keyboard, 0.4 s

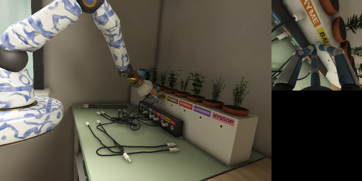R 130 182 833, 70 58 42, 69 -38 -62, 10, tips 0 -14 153, 13 8 146, -8 -6 151. Base. Camera 321, 1 17 99, 100 -8 0

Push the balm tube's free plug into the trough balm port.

> a13 f3 x2 middle -1 -1 0
